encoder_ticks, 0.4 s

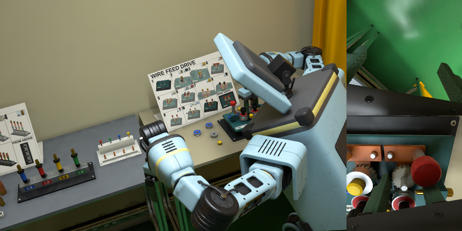R joints 110 74 -77 128 -90 95 80, 397 -335 74, 0 0 -100, -44 -90 0, 42. L joints 27 109 25 116 117 -100 33, 373 421 248, 0 0 -100, 0 100 0, 110. Torso joints 360. Base. Camera -248 1123 1118, 51 -67 -54, -84 -53 -14
3305,2889,1175,3502,1029,3125,2957,42,2356,3290,2334,3366,3379,913,2424,110,360,0,0,2048

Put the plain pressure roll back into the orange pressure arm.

3409,2872,1197,3481,1122,3206,2967,42,2356,3291,2335,3365,3380,913,2424,110,359,0,0,2048
